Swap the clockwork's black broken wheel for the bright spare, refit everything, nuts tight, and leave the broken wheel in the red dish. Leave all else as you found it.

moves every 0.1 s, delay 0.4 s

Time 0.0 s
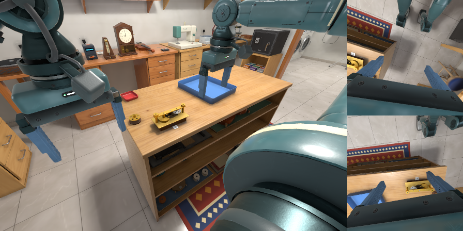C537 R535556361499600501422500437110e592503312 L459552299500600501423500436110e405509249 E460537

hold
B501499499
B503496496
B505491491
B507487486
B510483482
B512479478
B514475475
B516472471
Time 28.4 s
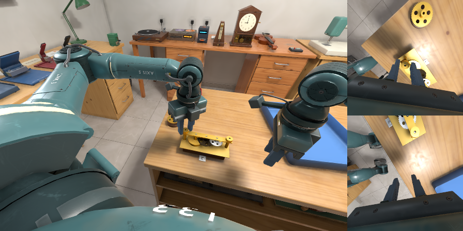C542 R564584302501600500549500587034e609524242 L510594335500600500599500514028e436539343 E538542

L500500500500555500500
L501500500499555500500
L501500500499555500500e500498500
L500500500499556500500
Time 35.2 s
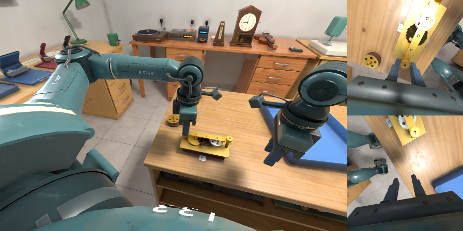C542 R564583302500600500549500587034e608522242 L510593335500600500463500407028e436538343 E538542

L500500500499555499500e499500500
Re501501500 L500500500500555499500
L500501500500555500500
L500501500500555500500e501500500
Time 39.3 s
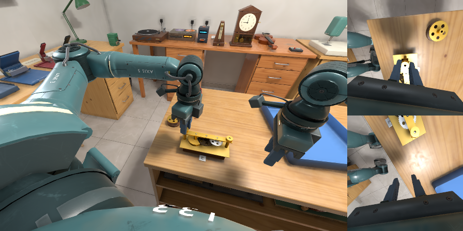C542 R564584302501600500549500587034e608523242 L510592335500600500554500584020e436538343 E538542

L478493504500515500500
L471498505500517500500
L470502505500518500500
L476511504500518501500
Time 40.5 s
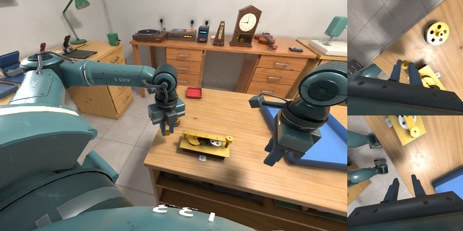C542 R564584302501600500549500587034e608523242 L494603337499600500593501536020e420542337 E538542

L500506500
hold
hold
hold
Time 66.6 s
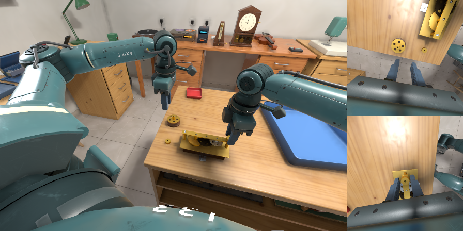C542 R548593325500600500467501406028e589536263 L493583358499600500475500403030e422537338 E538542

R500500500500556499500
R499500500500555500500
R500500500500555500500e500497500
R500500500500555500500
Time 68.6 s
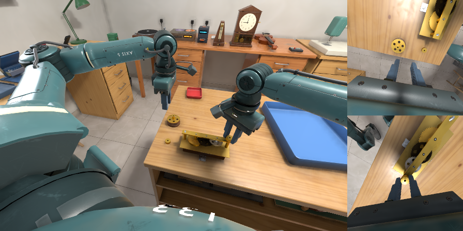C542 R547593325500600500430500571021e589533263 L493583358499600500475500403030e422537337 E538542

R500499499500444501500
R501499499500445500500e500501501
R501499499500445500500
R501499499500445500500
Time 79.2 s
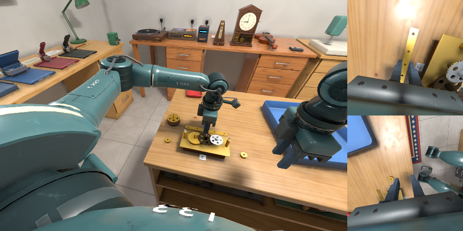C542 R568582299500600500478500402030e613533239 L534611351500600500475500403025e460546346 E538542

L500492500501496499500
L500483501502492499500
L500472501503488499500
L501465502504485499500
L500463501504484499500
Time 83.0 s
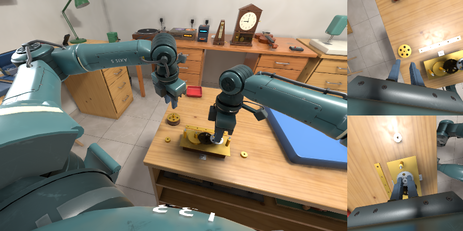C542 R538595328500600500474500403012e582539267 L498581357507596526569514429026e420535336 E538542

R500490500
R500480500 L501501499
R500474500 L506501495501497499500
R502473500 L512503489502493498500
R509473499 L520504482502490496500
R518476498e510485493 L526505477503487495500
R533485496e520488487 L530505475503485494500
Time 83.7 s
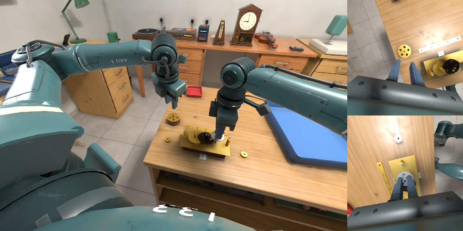C542 R538586328500600500474500403012e582536267 L500581355507596528571514432026e420535337 E538542

R547495494e528497483 L530506474503485494500
R552501493 L530506474502485494500
R552502493 L530506474502485493500
R551501494 L529505475503486493500
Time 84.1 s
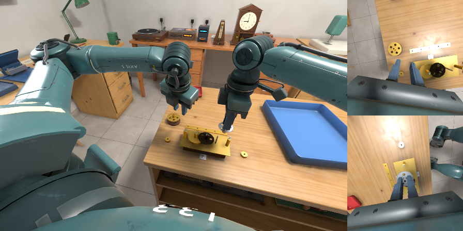C542 R549578326500600500474500403012e587530264 L511583345509594533585511448026e431535341 E538542

R547500494 L526505478503488494500
R536500495 L519504483501491495500
R523500497 L512503489500494497500
R511500499500500499500 L506501495500497498500
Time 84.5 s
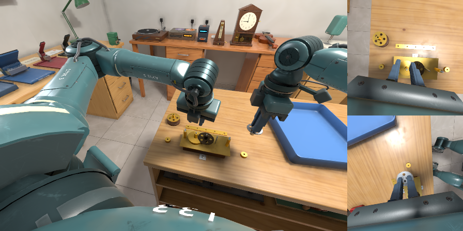C542 R569579323500600500475500403012e599532255 L522586335510592538594504465026e449536346 E538542

hold
L500499500500500500500
hold
hold
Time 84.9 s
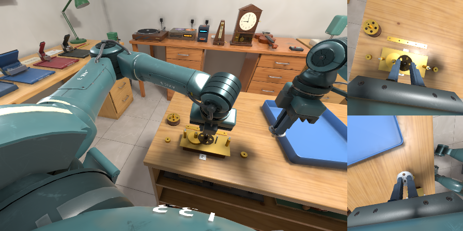C542 R580579322500600500475500403012e603533251 L528587330511591541597500475026e458537346 E538542

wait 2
L500507500e500500500
L500514500
L500517500
L500516500
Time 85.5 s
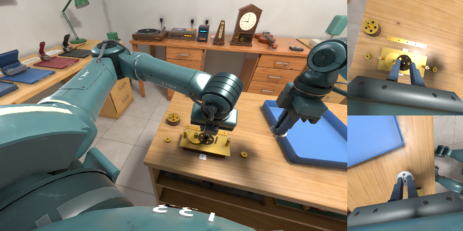C542 R580579322501600500474500403012e603532251 L528587330511591541597500475026e458537346 E538542

L500514500
L500511500
L500506500
L500502500
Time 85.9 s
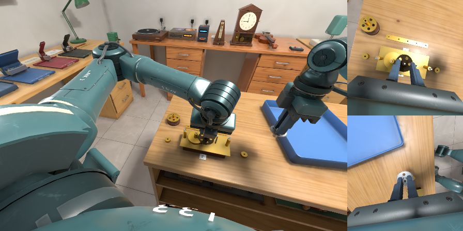C542 R580578322500600500474500403012e603532251 L529592330511591541597500475026e459539346 E538542

hold
L500500500500500500481
hold
hold
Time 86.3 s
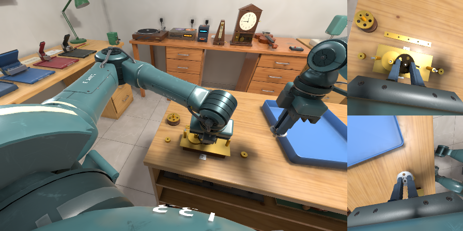C542 R580578322501600500474500403012e603532251 L529596330511591541597500475026e459541346 E538542

hold
hold
hold
hold
hold
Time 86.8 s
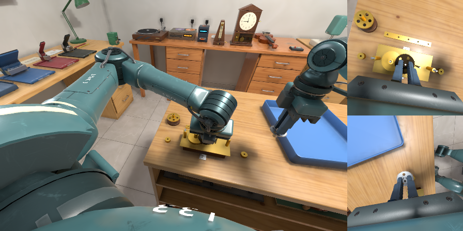C542 R580578322500600500474500403012e603532251 L529596330511591541597500475012e459541346 E538542

L500490500
L500479500
L500473500
L500472502
L500473511500501500500
L500476522
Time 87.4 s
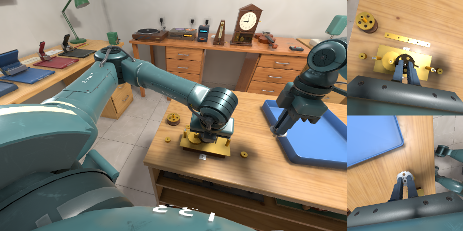C542 R580578322500600500474500403012e603532251 L529590330511591541597500475012e458539346 E538542

L501486537500502500500e481493499
Re500496499 L501496549500503500500e481498498
L501500554501503500500e481503499
L501500555501503500500e487503499
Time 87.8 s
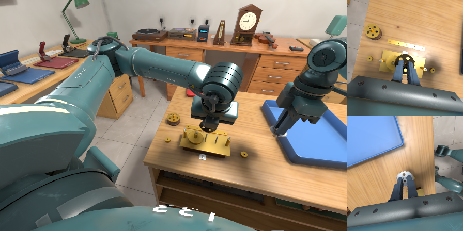C542 R580578322500600500474500403012e603532251 L528580335511591540597500474012e455534346 E538542

L501500555e493501499
L501500555501502500500
L501500554501503499500
L501500554500503499500
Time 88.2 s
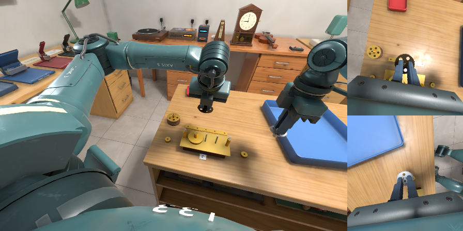C542 R580578322501600500474500403012e603531251 L529579360512591540595500469012e448534345 E538542

L501500554500503500500
L502501554501503500500
L502501555501502500500
L502501554501502500500
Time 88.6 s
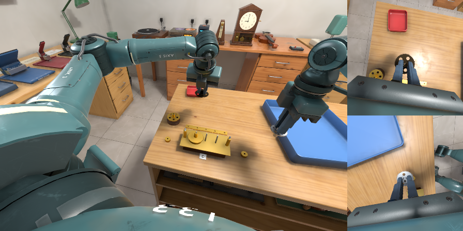C542 R580578322501600500474500403012e603531251 L529579381514591539594500466012e448535345 E538542

L502506552501503500500
L502515549501504500500
L502529537501504500500
L502539523
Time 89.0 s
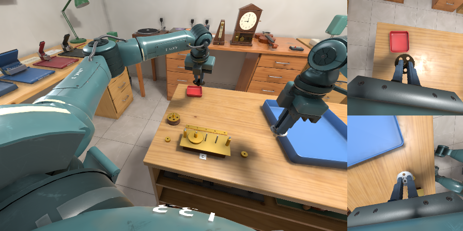C542 R580578322501600500474500403012e603531251 L530579408515591538593500462012e457536346 E538542

L501536511501502499500
L501525503
L500512500
L501504499
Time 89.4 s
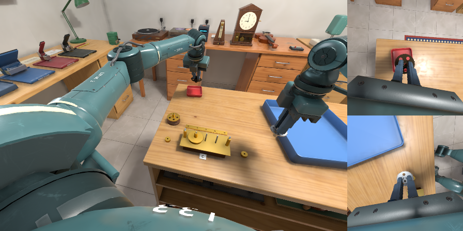C542 R580578322501600500474500403012e603531251 L530590422517591538591500458012e470541345 E538542

hold
hold
hold
L500501499
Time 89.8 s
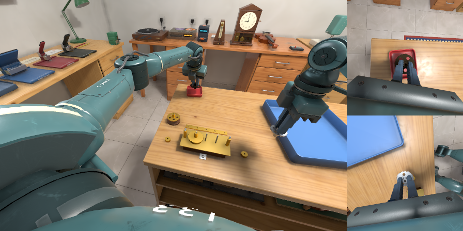C542 R580578322500600500474500403012e603531251 L530597423518591538590500457012e471545345 E538542

L500503500
L499505500
L500505500
L500505500
L500505500
L500506500
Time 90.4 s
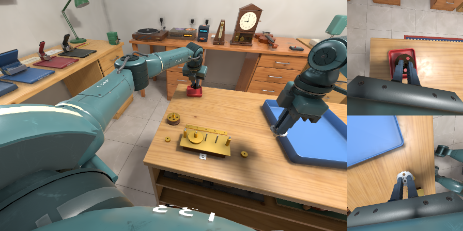C542 R580578322500600500474500403012e603531251 L530598423518591538590500457012e471545345 E538542

L500506500
L500505500
L500504500
L500505500
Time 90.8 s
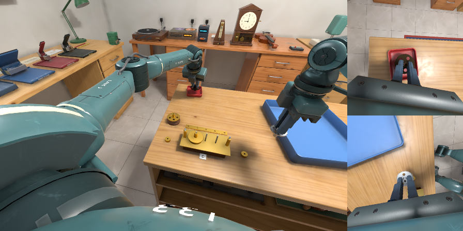C542 R580578322500600500474500403012e603531251 L530600423518591538590500457012e471546345 E538542

L500505500
L500505500
L500500500
hold
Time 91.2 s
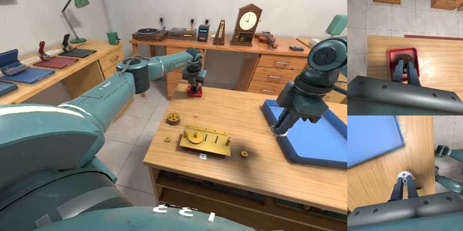C542 R580578322500600500474500403012e603531251 L530603423518591538590500457012e472547345 E538542

hold
hold
hold
hold
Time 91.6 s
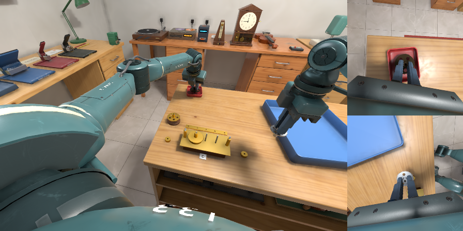C542 R580578322500600500474500403012e603531251 L530603423518591538590500457012e472547345 E538542

L500500500500500500514
hold
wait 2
L500496500499501501500
L500487499499503503500
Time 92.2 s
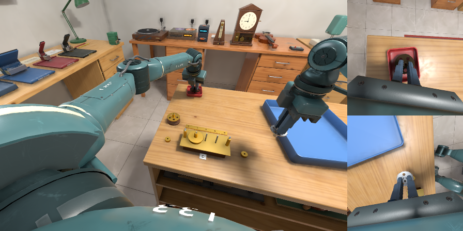C542 R580578322500600500474500403012e603531251 L530603423518591538590500457023e472547345 E538542

L499476496498506504500
L495466489497509505500
L490466482496511506500
L486478474495512508500
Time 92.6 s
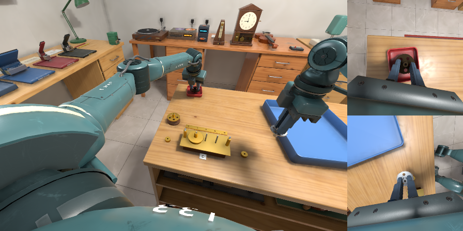C542 R580578322501600500474500403012e603531251 L530600423517591537590501455026e473546344 E538542

L483491468494513508500
L479498461494513507500
L476501455494512506500
L476501453493512506500
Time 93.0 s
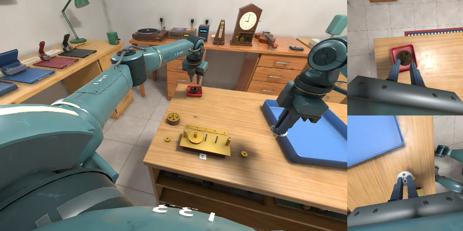C542 R580578322500600500474500403012e603531251 L526588415514595530581506442026e466539346 E538542

L477501454493513506500
L477501454493513505500
L476501453493513504500
L476500453493513504500
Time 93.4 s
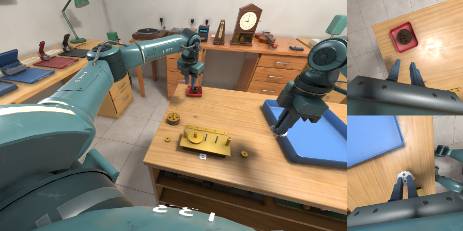C542 R580578322500600500474500403012e603531251 L518587399510597521569509429026e449539346 E538542

L478502456493512505500
L482508464493511504500
L487513475494510503500
L493516486495508502500
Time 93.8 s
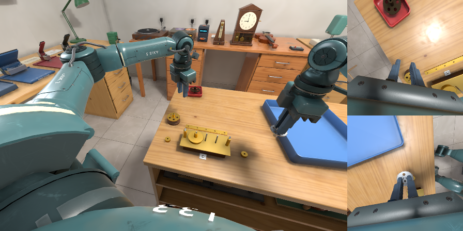C542 R580578322500600500474500403012e603531251 L506587377505599509551506414026e435539343 E538542

L497515494497505502500
hold
hold
L500500500
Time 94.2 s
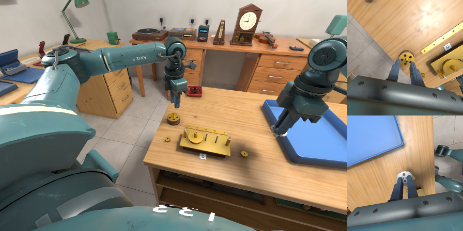C542 R580578322500600500474500403012e603531251 L500592365501600501537501407026e429541341 E538542

hold
hold
hold
hold
L500507500e500496500
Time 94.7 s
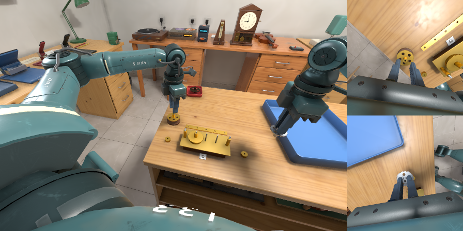C542 R580578322501600500474500403012e603531251 L500594365500600500536500407026e429541341 E538542

L499513499e498499499
L499515499
L499515500
L500513500
L500511500
L500506500
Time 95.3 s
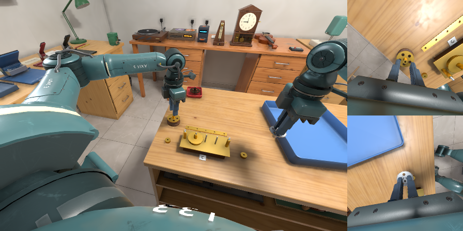C542 R580580322501600500474500403012e603532251 L500600365500600500536500407026e429543341 E538542

hold
hold
L500500500500500499480
hold
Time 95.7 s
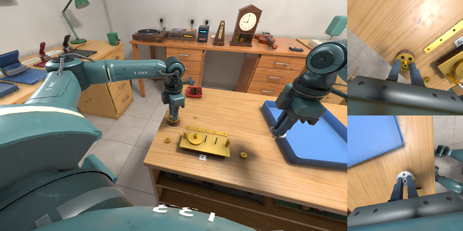C542 R580580322500600500474500403012e603532251 L500604365500600500536500407026e429544341 E538542

hold
hold
hold
hold
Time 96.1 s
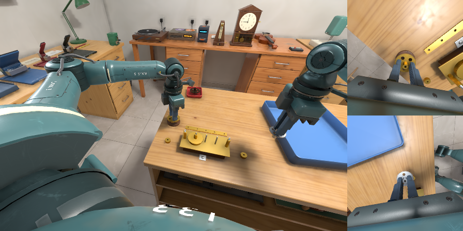C542 R580580322501600500474500403012e603532251 L500604365501600500536500407013e429544341 E538542

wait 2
L500492500500502500500
L500483500500504500500
L500475500500506500500
L501470499500508501500
L505462495500511501500
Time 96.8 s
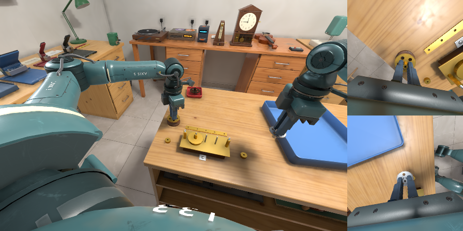C542 R580580322501600500474500403012e603532251 L500604365500600500536500407012e429544341 E538542

L510459489500514500500
L519470478500515500500
L527486468499516500500
L532496462499515500500e523494507
